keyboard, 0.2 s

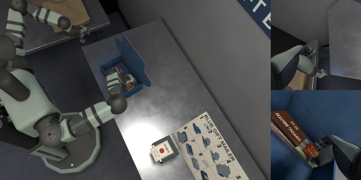R 0 1246 573, 0 100 -1, 84 0 55, 35, tips 12 13 104, 18 61 105, 3 61 105, -11 60 102. L -287 1159 857, -1 100 0, -42 0 -91, 59, tips 13 -3 105, 18 -75 105, 3 -75 105, -10 -76 102. Base. Camera 2097, 4 92 39, 100 -4 0

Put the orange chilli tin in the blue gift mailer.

R> thumb -1 -12 2 index 0 6 1 middle 0 4 1 ring 0 2 0
